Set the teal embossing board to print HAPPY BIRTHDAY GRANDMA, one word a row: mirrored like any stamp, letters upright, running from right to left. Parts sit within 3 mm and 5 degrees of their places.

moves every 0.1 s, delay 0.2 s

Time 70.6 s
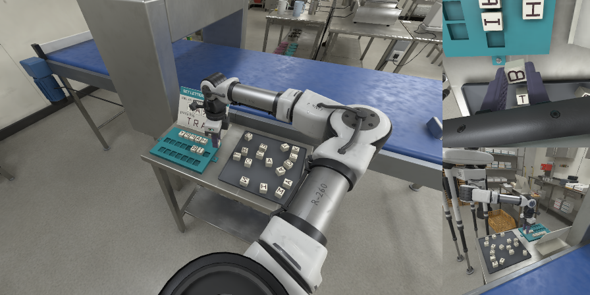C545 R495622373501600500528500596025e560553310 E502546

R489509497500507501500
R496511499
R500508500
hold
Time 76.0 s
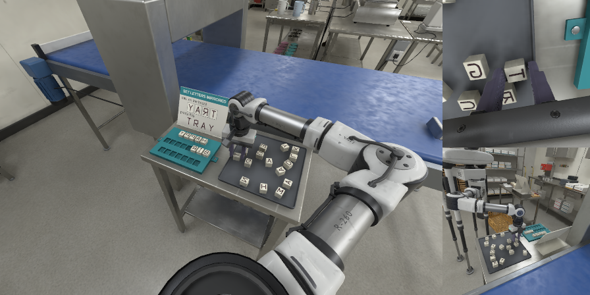C545 R517633367500600500406500533033e573565298 E502546

R500500500500500500467
hold
hold
hold
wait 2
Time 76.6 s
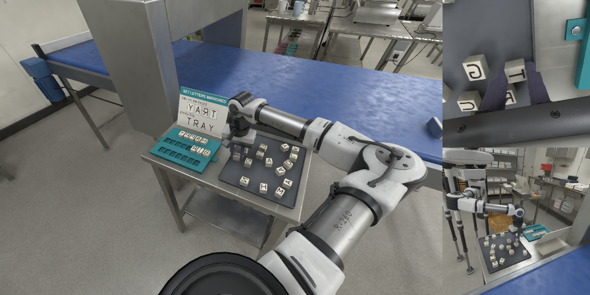C545 R517634367500600500406500533025e573565298 E502546

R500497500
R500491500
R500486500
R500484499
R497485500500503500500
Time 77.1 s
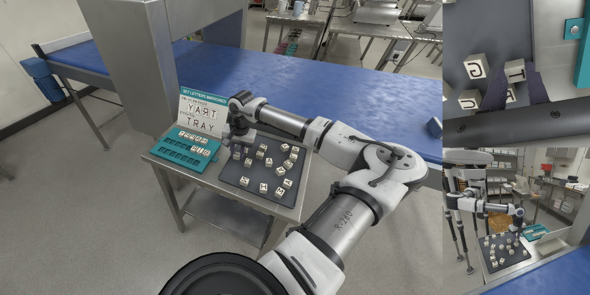C545 R517632367500600500406500533025e573564298 E502546

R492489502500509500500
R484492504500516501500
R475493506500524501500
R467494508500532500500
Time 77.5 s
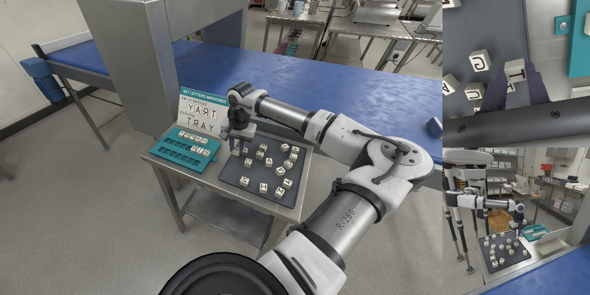C545 R515626367501600500408500538025e572561298 E502546

R460495509500540500500
R456495510500544501500
R455496511500545501500
R456498511500545501500
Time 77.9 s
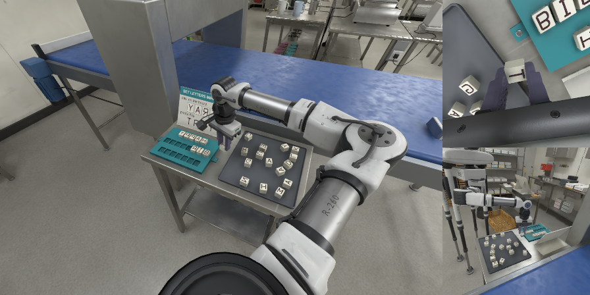C545 R502623370501600500435500576025e564558307 E502546

R455499510500545501500
R459500510500542501500
R464501508500536501500
R472503506500529500500
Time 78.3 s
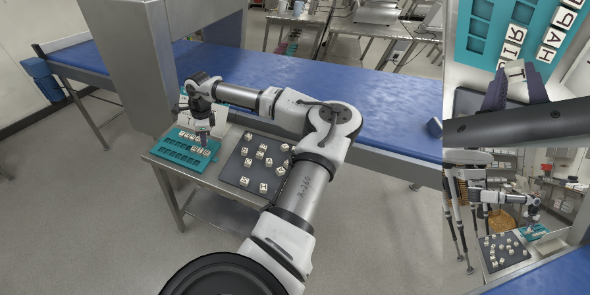C545 R483622375500600499496501600025e551555317 E502546

R481504505501520500500
R489507503501512500500
R495511501
R499510500
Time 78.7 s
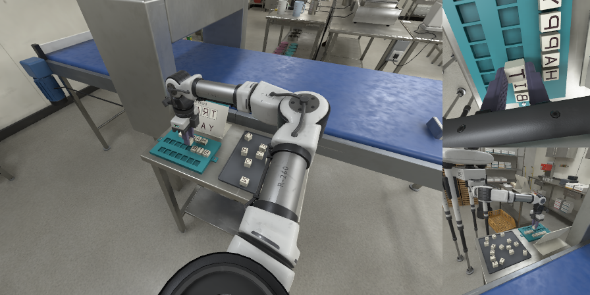C545 R471623378500600500539500592025e541554323 E502546

R500505500
hold
hold
R501505500499501500500
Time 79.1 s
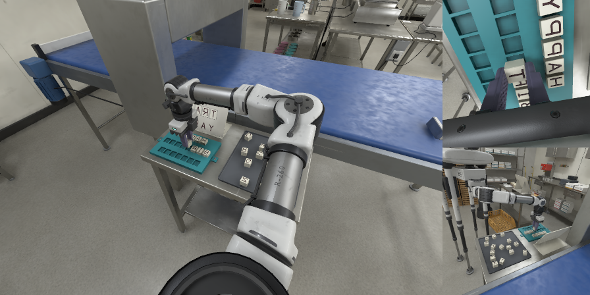C545 R469627379500600500543500590025e539556324 E502546

R501510500
R501511501
R500509501
R500507500
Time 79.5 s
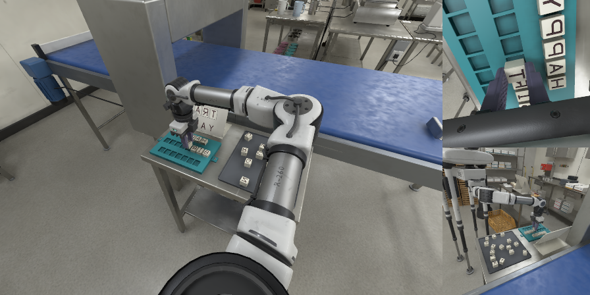C545 R469629379500600499544501590025e539557325 E502546

R500506500
R500505500
R500504500
hold
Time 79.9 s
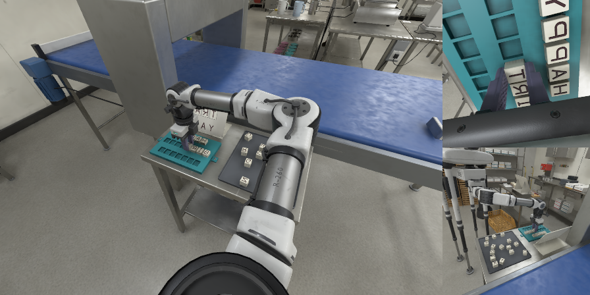C545 R470632379500600499544500590025e539559325 E502546

hold
R500501500500500500510
R500501500500500500508
hold
hold
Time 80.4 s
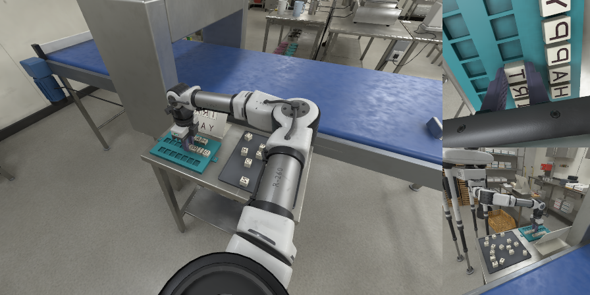C545 R470633379500600499544500590025e539559325 E502546

R500499500
R500492500
R501486499
R506486495500499500500
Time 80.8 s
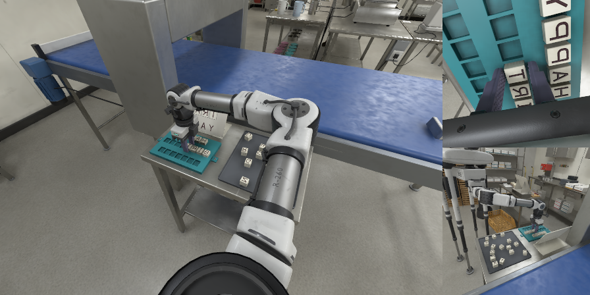C545 R470633379500600499544500590033e539559325 E502546

R514490490
R525493484500498500500
R534494477500496500500
R543494471500495500500
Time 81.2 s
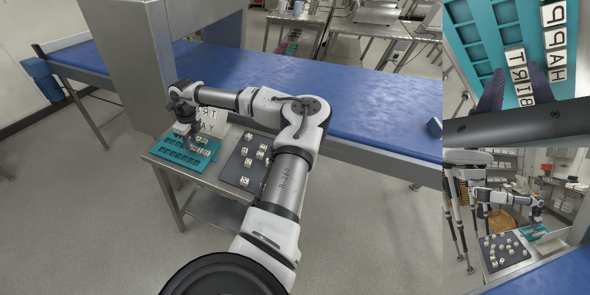C545 R474628376500600500543500590033e543556323 E502546

R550495466500494500500
R553496464499494500500
R553498464499494500500
R553499464499494499500
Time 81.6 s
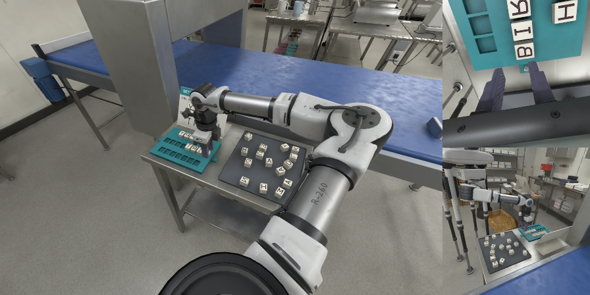C545 R493625362500600500535500594033e560552310 E502546

R554500463500494499500
R554501463500494500500
R552503464499495500500
R546504469499495500500
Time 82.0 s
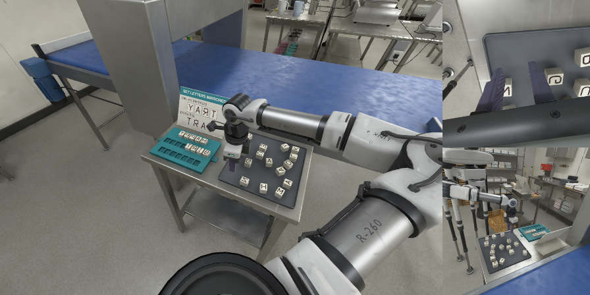C545 R515625346500600501527499596033e577550287 E502546

R539505474499496500500
R528506481499497500500
R519507487500498499500
R510505493500499499500
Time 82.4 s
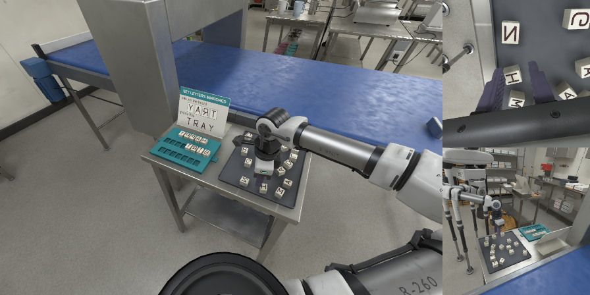C545 R534626334499600500521500598033e586552264 E502546

hold
hold
hold
hold
R499503500
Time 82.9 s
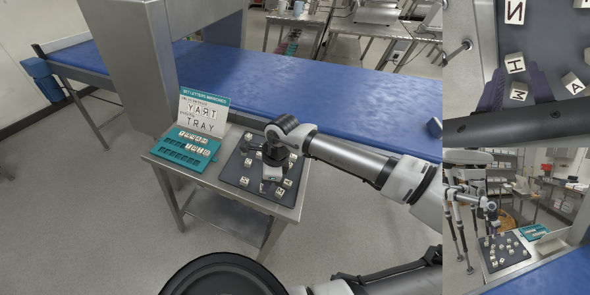C545 R537628331500600500519500598033e587552258 E502546

R498506500
R498508500e501508503
R499508500
R500508500
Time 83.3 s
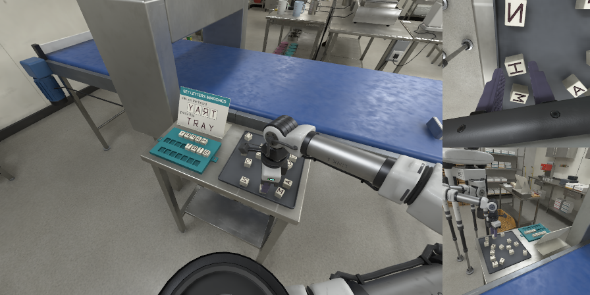C545 R537630331500600500519500598033e587553259 E502546

R500506500
R500504500
R500503501
hold
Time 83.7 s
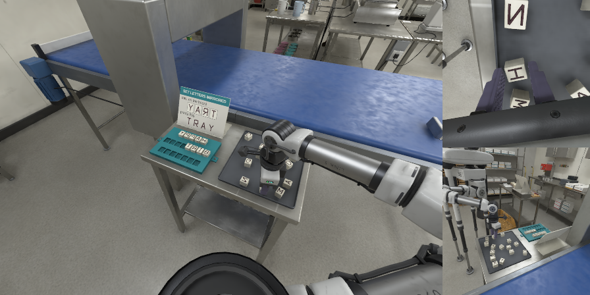C545 R536632331500600500519500598033e588555260 E502546

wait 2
R501500499500500500467
hold
R500500500
hold
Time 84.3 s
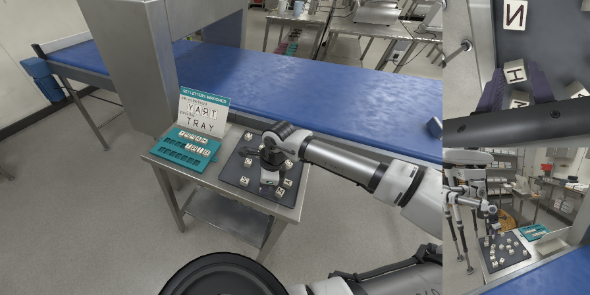C545 R537633331500600500519500598033e588556260 E502546

hold
hold
R500497500
R500492500
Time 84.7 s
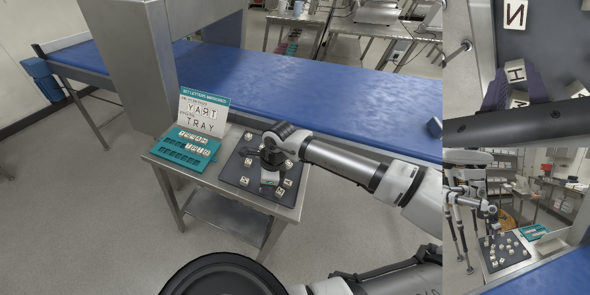C545 R537633331500600500519500598025e588556260 E502546

R500487500
R500483500
R496485502
R489489507500501500500
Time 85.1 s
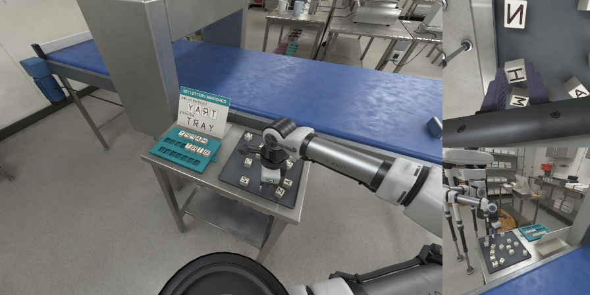C545 R537630331500600500519500598025e588554259 E502546

R479493514500502500500
R469494521500503500500
R458495528500504501500
R449495535500505501500
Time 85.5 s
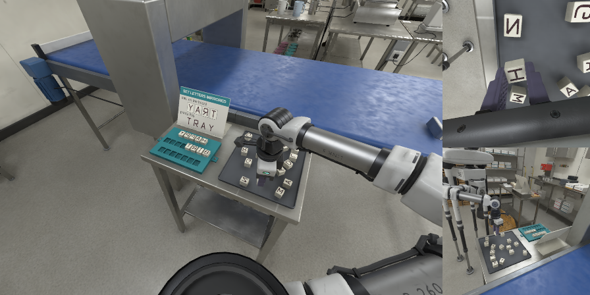C545 R532625334500600500521500598025e586552264 E502546

R444495538500506500500
R442496539500506500500
R442497538501506501500
R443498538501505501500
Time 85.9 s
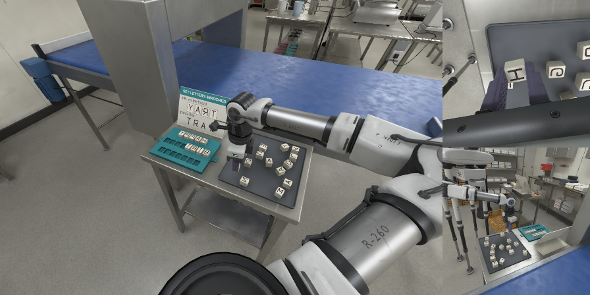C545 R512623348500600499528501596025e576550288 E502546

R443499539501505500500
R443500539501506500500
R446501536501506501500
R454502531501505501500
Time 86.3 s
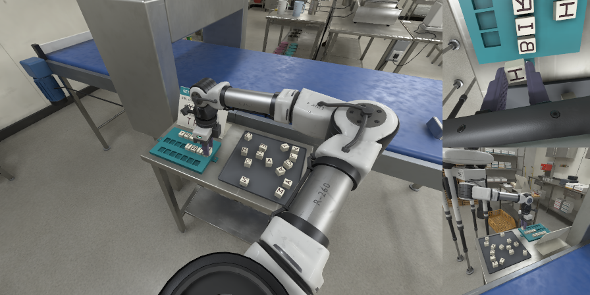C545 R487622366500600499535501593025e557551311 E502546

R465504524501504500500
R476505518
R486507511500501500500
R495511504
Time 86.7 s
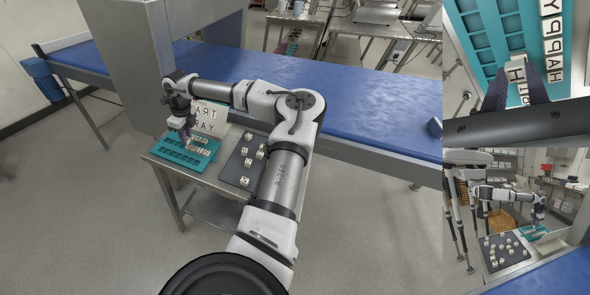C545 R467623379500600500543500590025e537554325 E502546

R500510501
R501505500
R500501500
hold
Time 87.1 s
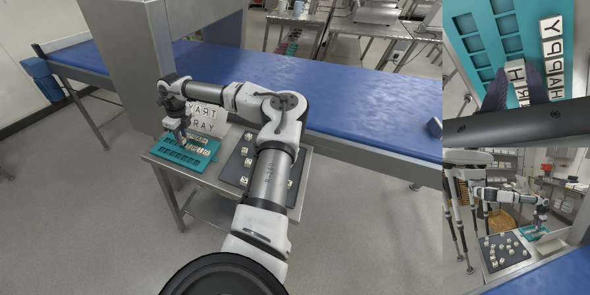C545 R463626382500600500543500590025e533556327 E502546

hold
R500505500
R501510500
R501511500
R500509500
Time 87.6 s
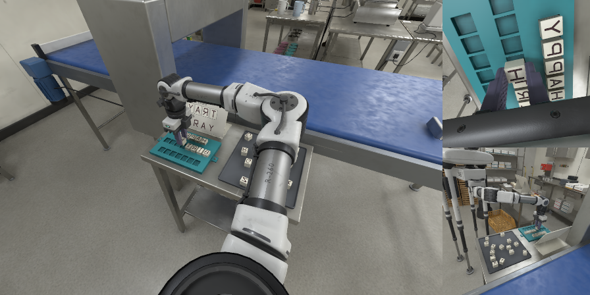C545 R463627382500600500543500590025e533557327 E502546

R500507500
R500505500
R500504500
R500504500
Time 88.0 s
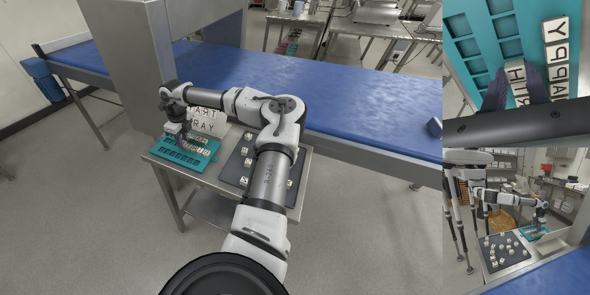C545 R463632382500600500543500590025e533559328 E502546

hold
hold
R500501500500501500510
R500501500500501500508
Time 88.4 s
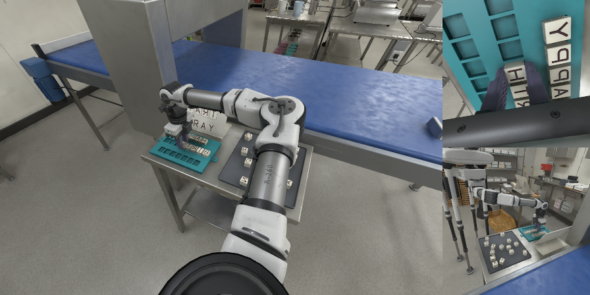C545 R463633382500600500543500590025e533559328 E502546

hold
hold
hold
hold
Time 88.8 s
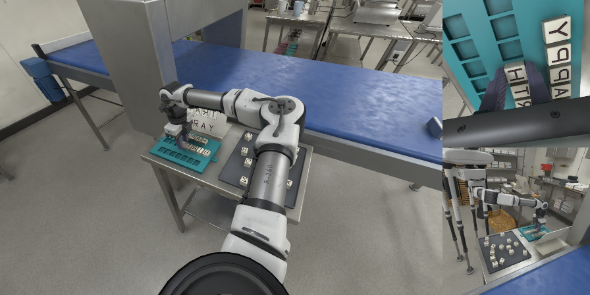C545 R463633382500600500544500590034e533559328 E502546

R500498500
R500492500
R501487500500501500500
R504487500500506500500
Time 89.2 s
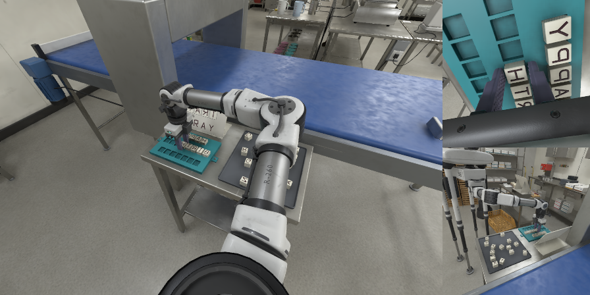C545 R463633382500600500544500590033e533559328 E502546

R509490500500513500500
R516493501500523500500
R523495501499533500500
R530495501499542500500
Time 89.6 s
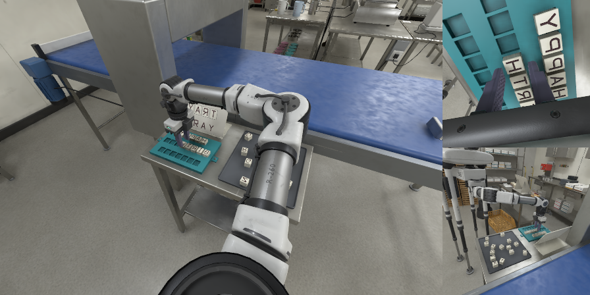C545 R465628382500600500553500585033e535556326 E502546

R534495501500549500500
R535496501500552500500
R535497502500552500500
R535498503500552500500
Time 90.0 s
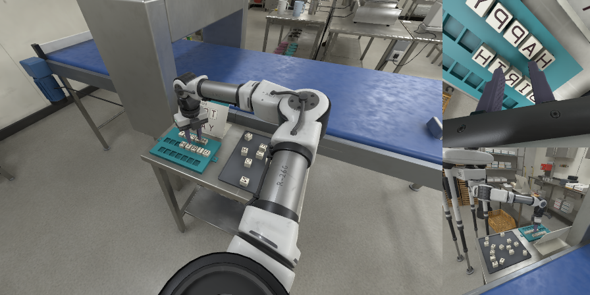C545 R477626382500600499591500540033e542552322 E502546

R535498504500552500500
R536499505500552501500
R536499506500552500500
R535499506500552500500e514503491
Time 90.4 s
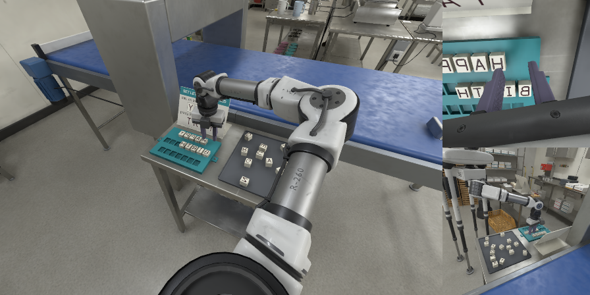C545 R493625383500600500593500464033e549547316 E502546

R534499507500552500500e514507492
R535501509500552501500
R534501510500552500500
R534502512500552500500
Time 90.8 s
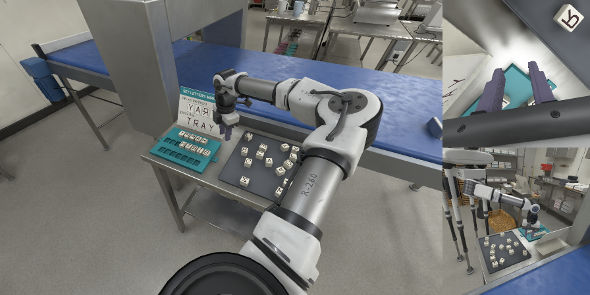C545 R508624386500600500541500409033e555547311 E502546

R532503513500551500500
R528503514500545500500
R522503513500538501500
R516505510500528500500
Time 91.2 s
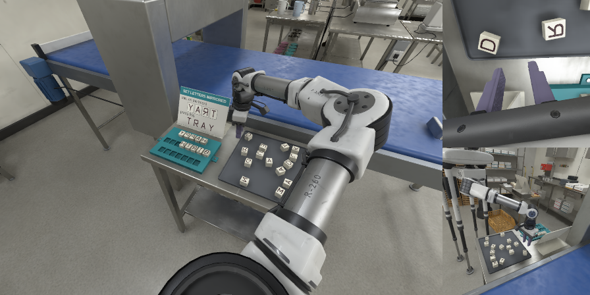C545 R522625390500600500465500406033e556546310 E502546

R510506507500518500500
R505504504500509500500
hold
hold
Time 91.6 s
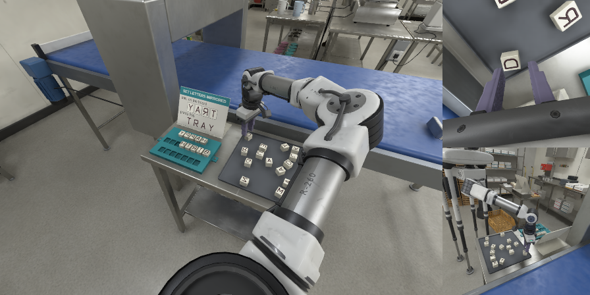C545 R530627395500600499429500430033e555547311 E502546

hold
R503503500
R505506499501500500500
R504509499
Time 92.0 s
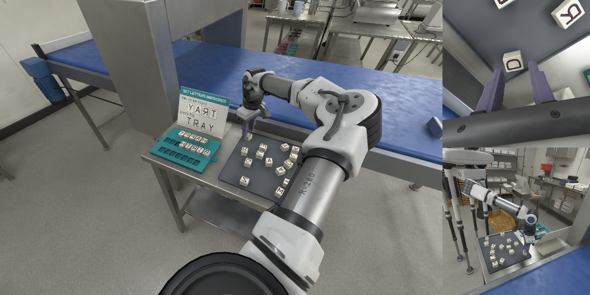C545 R530627395500600499427500432033e555547311 E502546

R501510500
R499509500
R499507500
R500505500
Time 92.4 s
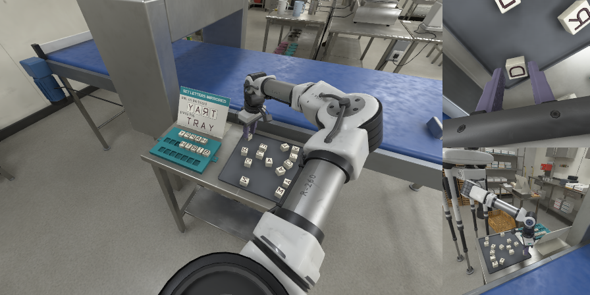C545 R532631395500600500427500432033e556548311 E502546

R500503500
R500502500
hold
R500500500
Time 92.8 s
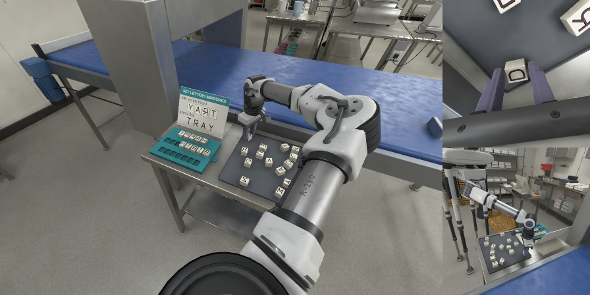C545 R532633395500600500427500432033e556550312 E502546

hold
R500500500500500500467
hold
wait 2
R500499500
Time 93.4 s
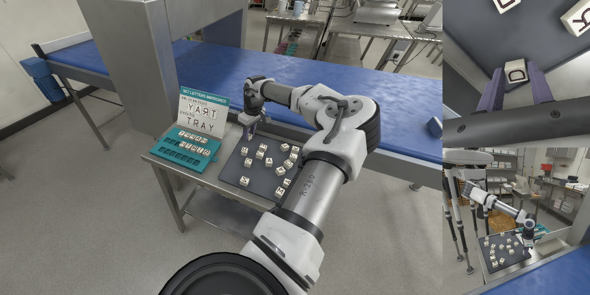C545 R532633395500600500427500432025e556550312 E502546

R500494500
R500489500
R500485500
R499484499500499500500
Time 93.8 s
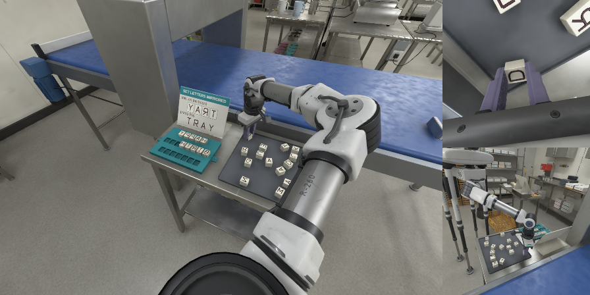C545 R532633395500600500427500432025e556549311 E502546

R496487497500493500500
R491492495500486500500
R484494492500477499500
R478495489500468499500
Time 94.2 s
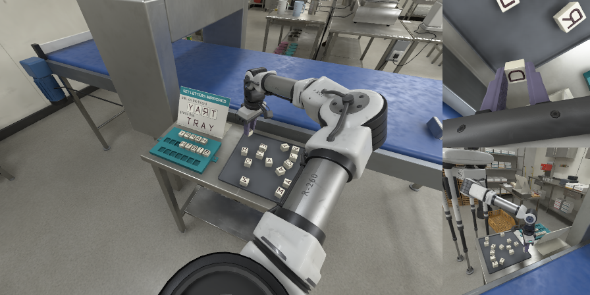C545 R531626394500600500430500429025e556546310 E502546

R471496486499458500500
R466496485499451500500
R463497486500449500500
R462497487500448500500
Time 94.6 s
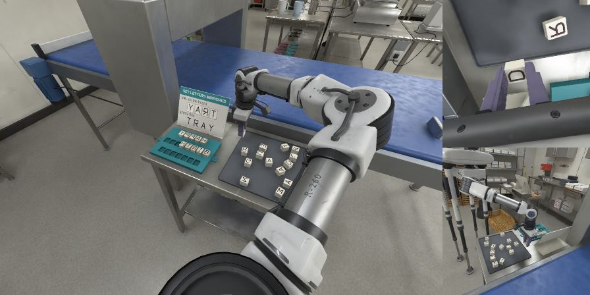C545 R522624390500600500469500405025e556545309 E502546

R462497488500448499500
R461498490500448500500
R461499493500448500500
R461499494500448500500
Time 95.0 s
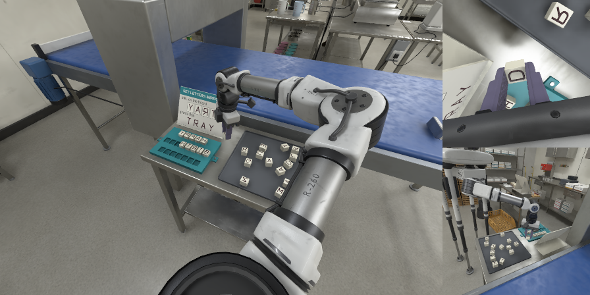C545 R505623384500600500545500411025e555546311 E502546

R461498496501448500500
R461499497501448500500
R460500499500448500500
R460500501500448500500
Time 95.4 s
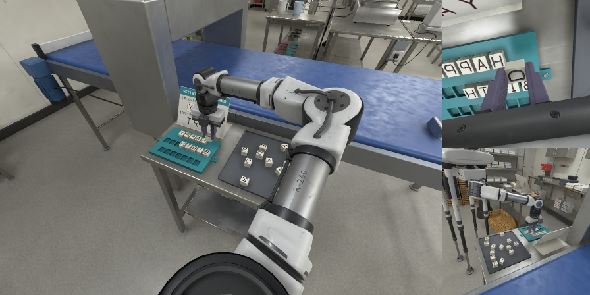C545 R489622382500600500595500468025e549549317 E502546

R460501503501448500500
R462501505501449500500
R467502505501455500500
R472502505501462500500
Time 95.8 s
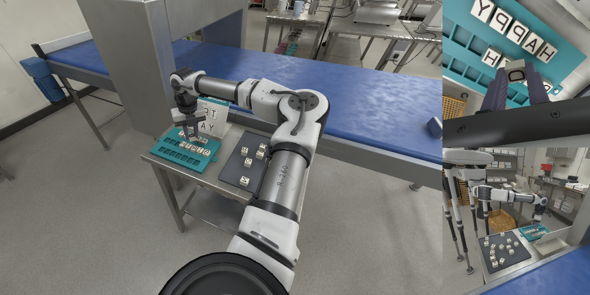C545 R471622382500600500590500545025e539554324 E502546

R479503504500472500500
R486505502500482500500
R494508501501491500500
R498511501
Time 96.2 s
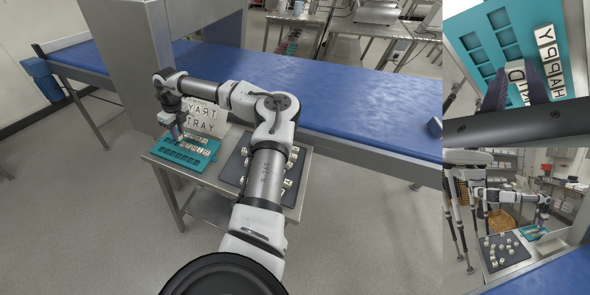C545 R459623384500600500551501586025e529558329 E502546

R500508500500499500500
R500503500
hold
hold
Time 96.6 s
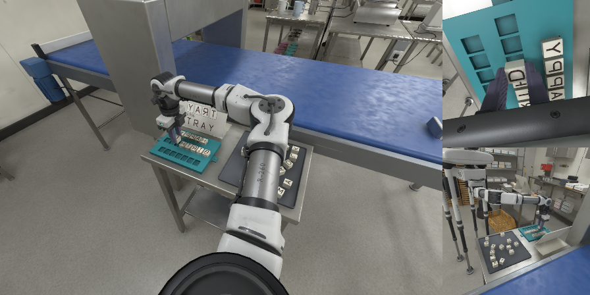C545 R457627385500600500543500590025e528560330 E502546

R500505500499500499500
R500510500499499499500
R500511500
R500508500
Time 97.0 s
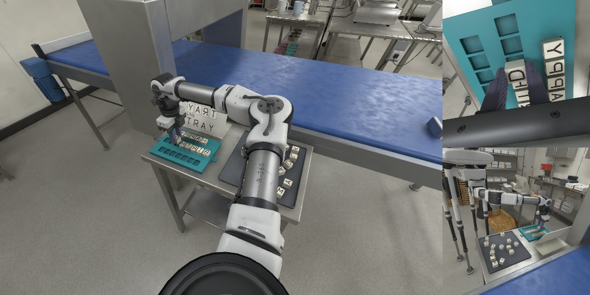C545 R457628385500600499543501590025e527560330 E502546

R500507500
R500506500
R500505500
R500503500
